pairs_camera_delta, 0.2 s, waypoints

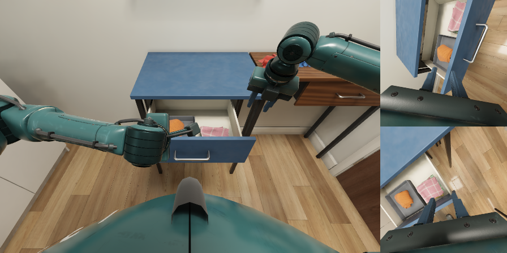R 216 -67 500, 0 48 88, 93 32 -17, 40. L -74 20 474, 1 -5 100, 1 100 5, 33. Base. Head 0 48. Camera 592, 0 -67 -74

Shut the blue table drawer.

R: position x=+22 y=+6 z=-6 rotation rx=+2.0 ry=+1.6 rz=+3.2 | L: position x=+23 y=+30 z=+11 rotation rx=+0.8 ry=+0.0 rz=+0.0 | head pan=+0.0 tilt=-0.1
